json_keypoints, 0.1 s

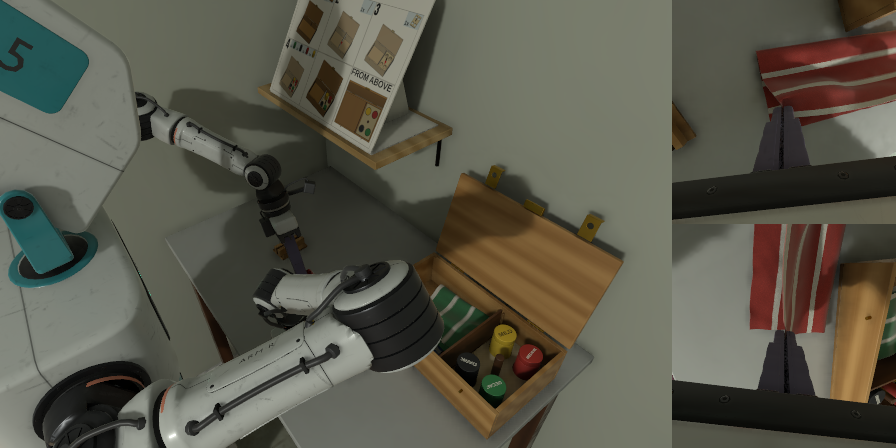R 405 -116 60, 37 -8 -93, 90 -21 38, 2. L 462 129 64, 5 -30 -95, -22 -93 28, 2. Base. Camera 143 -538 818, 41 65 -64, 82 -58 -5
{"right": {"points": [361.6, -106.4, 171.7, 395.6, -114.2, 56.4, 415.3, -118.6, 64.6]}, "left": {"points": [455.5, 165.6, 178.4, 459.6, 119.4, 67.2, 464.4, 139.5, 61.1]}, "base": [0.0, 0.0, 0.000]}

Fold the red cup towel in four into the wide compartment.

{"right": {"points": [352.9, -104.5, 160.7, 387.7, -112.4, 45.7, 405.8, -116.5, 53.2]}, "left": {"points": [446.9, 167.6, 166.4, 451.1, 122.0, 55.0, 455.6, 140.7, 49.3]}}
